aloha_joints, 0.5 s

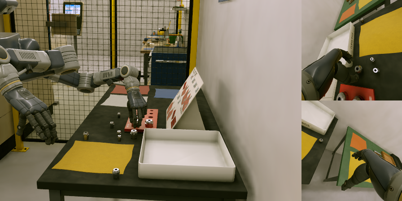R joints -19 106 69 122 -77 -98 -85, 360 -394 213, 0 0 -100, 96 -28 0, 96, tips 15 -12 123, 21 106 124, 4 106 125, -13 107 122, -28 104 102. L joints 34 69 -63 72 81 -76 -35, 582 118 77, 0 0 -100, -44 90 0, 49, tips 15 -15 124, 23 -79 126, 6 -79 125, -9 -40 66, -21 -39 59. Torso joints 537. Base. Camera 721 -1202 554, -5 96 -27, 100 6 2
[0.586, 1.204, -1.104, 1.249, 1.422, -1.325, -0.607, 0.51, 0.015, -0.015, 0.124, 0.023, -0.079, 0.126, 0.006, -0.079, 0.125, -0.009, -0.040, 0.066, -0.021, -0.039, 0.059, -0.333, 1.843, 1.197, 2.122, -1.343, -1.707, -1.488, 1.00, 0.015, -0.012, 0.123, 0.021, 0.106, 0.124, 0.004, 0.106, 0.125, -0.013, 0.107, 0.122, -0.028, 0.104, 0.102, 0.537, 0.000, 0.000, 0.000]

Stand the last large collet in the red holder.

[0.572, 1.184, -1.108, 1.219, 1.431, -1.322, -0.672, 0.51, 0.015, -0.015, 0.124, 0.023, -0.079, 0.126, 0.006, -0.079, 0.125, -0.009, -0.040, 0.066, -0.022, -0.039, 0.059, -0.333, 1.844, 1.198, 2.122, -1.343, -1.707, -1.489, 1.00, 0.015, -0.012, 0.123, 0.021, 0.106, 0.124, 0.004, 0.106, 0.125, -0.013, 0.107, 0.122, -0.028, 0.104, 0.102, 0.537, 0.000, 0.000, 0.000]
